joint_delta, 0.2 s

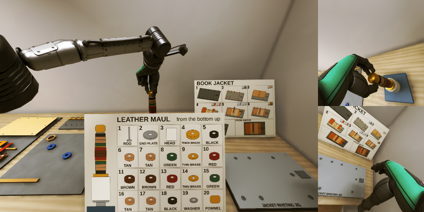R joints 88 110 -55 128 -92 78 -144, 378 -425 251, 0 0 -100, 97 -26 0, 96, tips 15 -12 123, 21 106 124, 4 106 125, -13 107 122, -28 104 102. L joints 124 15 -104 68 79 -86 79, 644 73 258, 0 0 -100, -88 -48 0, 29, tips 15 -24 124, 24 -69 125, 5 -68 125, -10 -42 58, -22 -41 52. Torso joints 228. Base. Camera 158 6 465, 87 6 -49, 7 -100 -1

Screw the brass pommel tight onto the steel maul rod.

R500500500499501500500500 L490385473344521374650501t500500500i500500500m501499500r500503504l501502503 B500500500
